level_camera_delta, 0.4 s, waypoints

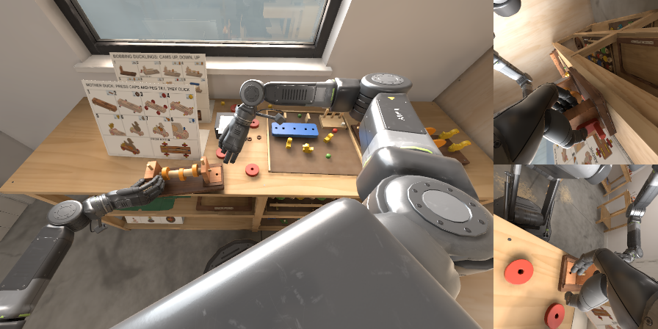R -45 480 367, -24 95 22, -35 13 -93, 40, tips 15 22 124, 23 75 125, 6 79 125, -10 40 67, -21 39 60. L -335 540 281, 20 31 93, -97 -9 24, 39, tips 15 -19 125, 21 -73 125, 4 -73 125, -13 -74 122, -28 -76 109. Base. Head -27 55. Camera 602, 1 83 55, 100 -1 0

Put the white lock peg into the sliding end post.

R549498522496537497492t501506499i500494499m500492499r500500498l500500500 L500500500500501501485t501475494i499522494m500500500r500500500l500501500 B500500500 E500500
